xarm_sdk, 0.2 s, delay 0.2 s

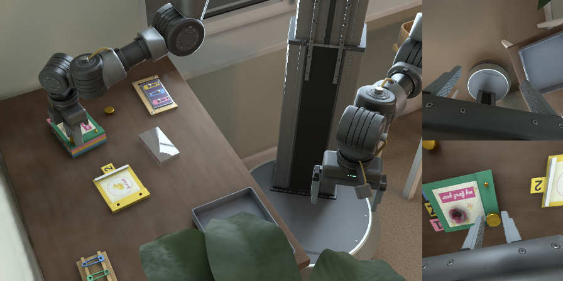R 323 -604 58, 0 0 -100, 65 76 1, 32. L 508 64 179, 0 0 -100, 0 -100 0, 110. Base. Camera 1330 -50 1181, -68 -13 -72, -19 98 -1
right.set_servo_cartesian([322.6, -603.8, 57.7, 179.7, 0.0, 139.2])
right.set_gripper_position(250)
left.set_servo_cartesian([508.4, 64.5, 179.2, 180.0, 0.0, 0.0])
left.set_gripper_position(850)
base.move(0.0, 0.0, 0.0)

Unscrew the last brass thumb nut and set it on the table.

right.set_servo_cartesian([322.9, -603.9, 57.7, 180.1, 0.1, 131.5])
right.set_gripper_position(119)
left.set_servo_cartesian([508.5, 64.5, 179.1, 180.0, 0.0, 0.0])
